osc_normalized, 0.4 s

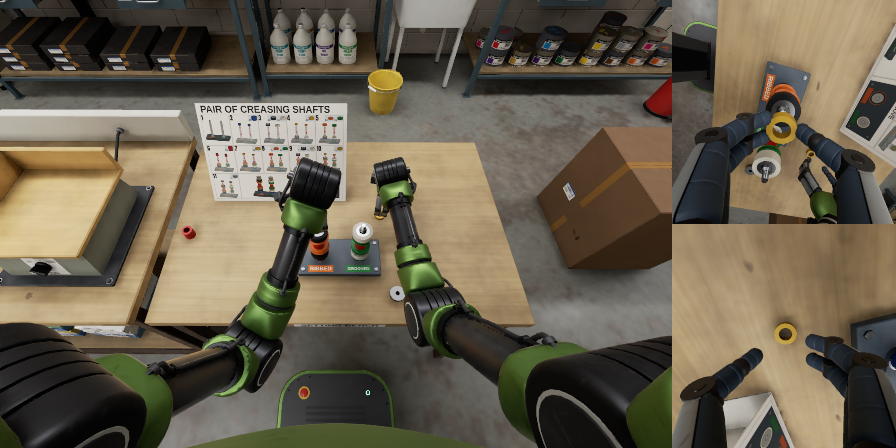R 662 -148 71, 1 0 -100, -98 17 -1, 47, tips 0 -32 145, 12 32 146, -12 32 147. L 501 47 234, 1 0 -100, 98 17 1, 25, tips 0 20 145, 12 -21 147, -12 -22 146. Base. Head 0 58. Camera 103 0 857, 52 0 -85, 0 -100 0

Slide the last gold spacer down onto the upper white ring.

[-0.006, -0.001, -0.216, 0.000, 0.000, 0.000, 0.37, 0.000, 0.031, -0.003, 0.000, -0.028, -0.003, 0.000, -0.030, -0.004, 0.000, 0.000, 0.000, 0.000, 0.000, 0.000, 0.85, 0.000, 0.000, 0.000, 0.000, 0.000, 0.000, 0.000, 0.000, 0.000, 0.000, 0.000, 0.000, 0.000, 0.000]
